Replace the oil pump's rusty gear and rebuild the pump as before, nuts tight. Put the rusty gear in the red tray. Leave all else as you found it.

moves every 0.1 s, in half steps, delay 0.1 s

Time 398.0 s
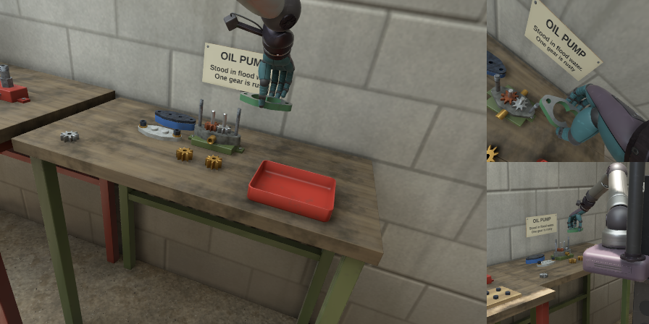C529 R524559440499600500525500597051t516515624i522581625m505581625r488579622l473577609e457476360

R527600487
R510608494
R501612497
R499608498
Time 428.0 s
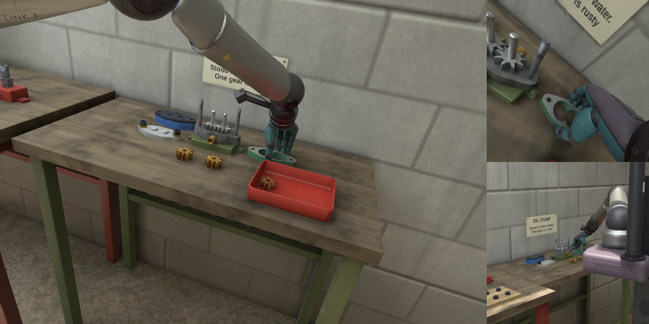C529 R532595437500600500526500597051t516515624i520582625m503581625r487579621l473586610e468502361

R499480498
R499460498
R499430498
R499408498
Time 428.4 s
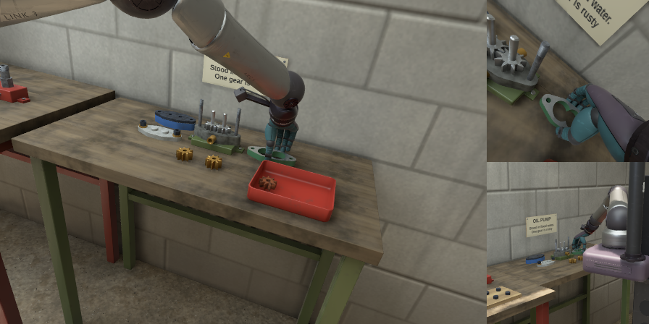C529 R532594437500600500526500597051t516515625i521582625m504581625r487579622l473584611e467501360

R497392499
R497388499
R497384499t502549480
R489388501
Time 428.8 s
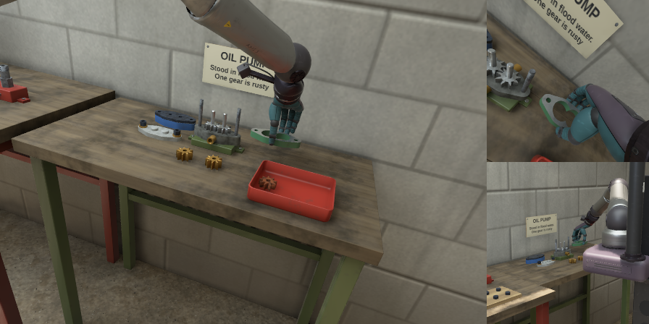C529 R532579437500600500526500597051t516515625i521582625m504581625r487579622l473584611e465491359

R467398507500498500500
R440414515
R411442525500496500500
R391466531
